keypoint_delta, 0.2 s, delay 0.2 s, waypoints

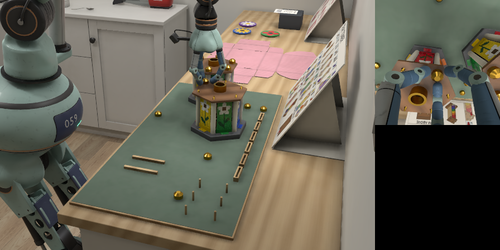R 51 486 1216, 0 100 0, 66 0 75, 27, tips 0 -22 146, 18 11 147, -19 11 146. Base. Camera 634, 0 46 89, 100 0 0

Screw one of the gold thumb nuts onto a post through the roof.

R500499500542501495458501506t500500500i500500499m500500500 B500500500
